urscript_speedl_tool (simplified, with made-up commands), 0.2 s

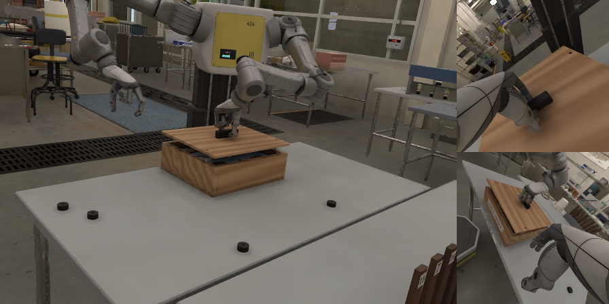R -311 317 1377, 0 100 0, 97 0 -26, 69, tips 12 8 134, 26 93 136, 7 94 136, -11 44 71. L 34 383 1422, 2 100 1, 68 -1 -74, 5, tips 17 -36 122, 19 -65 123, 7 -49 68, -11 -47 60. Base. Camera 529, 3 30 95, 99 -10 0

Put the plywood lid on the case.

right: speedl(in_tool([0.000, 0.000, 0.000, 0.00, 0.00, 0.00]), a=5)
right: rq_move(86)
right: set_thumb([0.000, 0.000, 0.000])
right: set_index([0.000, 0.000, 0.000])
right: set_middle([0.000, 0.000, 0.000])
right: set_ring([0.000, 0.000, 0.000])
left: speedl(in_tool([0.000, 0.001, 0.029, 0.00, 0.00, 0.00]), a=5)
left: rq_move(255)
left: set_thumb([0.000, 0.000, 0.000])
left: set_index([0.000, 0.000, 0.000])
left: set_middle([0.000, 0.000, 0.000])
left: set_ring([0.000, 0.000, 0.000])
set_base([0.000, 0.000, 0.00])
